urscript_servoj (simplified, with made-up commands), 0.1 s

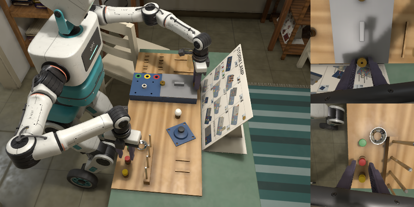R joints 124 76 -122 119 -83 87 133, 370 -357 71, 0 0 -100, 100 -4 0, 37. L joints 97 6 -100 44 101 -89 -129, 609 92 74, 0 1 -100, -24 97 1, 34. Torso joints 256. Base. Camera 604 -866 1049, -13 63 -77, 98 19 -2
right: servoj([2.1642, 1.3291, -2.1345, 2.0849, -1.4443, 1.5202, 2.3207])
right: rq_move(182)
left: servoj([1.6945, 0.1065, -1.7447, 0.7652, 1.7667, -1.5556, -2.2541])
left: rq_move(187)
set_torso([0.256])
set_base([0.000, 0.000, 0.0000])

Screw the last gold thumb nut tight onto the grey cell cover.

left: servoj([1.7004, 0.1029, -1.7632, 0.7602, 1.7880, -1.5500, -1.7522])
set_base([0.000, 0.000, 0.0002])
